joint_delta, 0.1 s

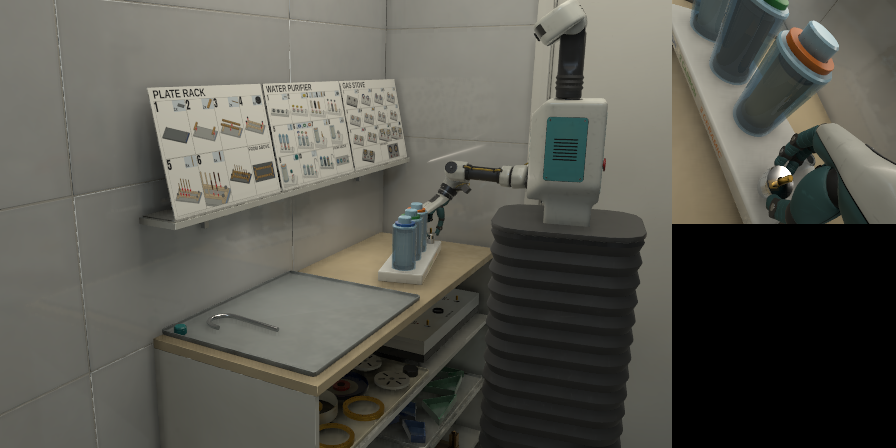R joints 8 55 80 82 -67 -51, 428 -501 77, 0 0 -100, 79 61 0, 29, tips 15 26 124, 24 71 125, 6 70 125, -10 40 59, -21 40 53. Torso joints 425. Base. Camera -51 1721 654, 35 -91 -24, -93 -36 0

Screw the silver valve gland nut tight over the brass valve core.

R398525602383641792485t502513497i499493499m500495499r500501499l500501498 B500500500
